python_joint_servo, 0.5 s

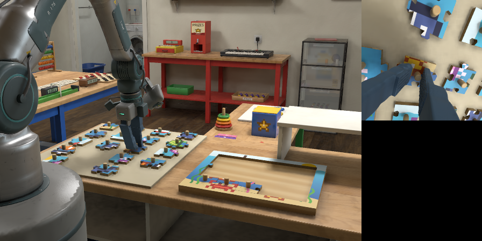R joints -10 42 106 -2 23 96, 594 99 29, 15 1 -99, 98 10 15, 19. Torso joints 175. Base. Camera -434 -660 461, 83 49 -27, 50 -86 0
arm.servo_j([-0.180, 0.738, 1.848, -0.037, 0.406, 1.678])
arm.gripper.move(0.019)
torso.move(0.175)
base.move(0.000, 0.000, 0.000)

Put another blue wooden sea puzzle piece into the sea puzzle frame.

arm.servo_j([-0.180, 0.743, 1.846, -0.037, 0.406, 1.678])
arm.gripper.move(0.000)
